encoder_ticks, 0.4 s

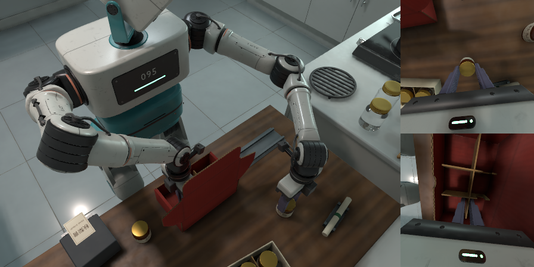R joints 116 8 -134 117 -87 46 10, 358 -56 27, 9 0 -100, 100 0 9, 14. L joints 79 27 -81 69 -100 90 -139, 568 183 60, 0 0 -100, 1 100 0, 47. Torso joints 348. Base. Camera 731 -290 928, -49 39 -78, 63 78 0
3368,2139,528,3382,1060,2566,2160,14,2950,2359,1121,2838,908,3072,467,47,348,0,0,2048

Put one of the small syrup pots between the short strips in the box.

3416,2207,631,3405,1188,2695,2047,31,3004,2402,1147,2906,960,3163,493,38,348,0,0,2048
